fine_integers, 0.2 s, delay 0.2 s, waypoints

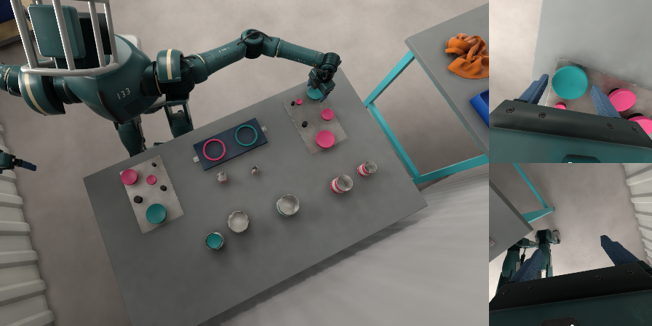R 281 -399 168, 0 0 -100, 0 -100 0, 110. L 2 774 36, 0 0 -100, 89 45 0, 81. Base. Camera 590 399 1146, -25 3 -97, 9 100 0
28099,-39924,16794,-31413,-3,1,11000,174,77424,3628,16521,26703,-7,8137,0,0,0

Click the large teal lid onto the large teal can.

28098,-39930,16795,-31412,-5,-6,11000,179,77409,3654,16521,26701,-8,3539,-52,41,4
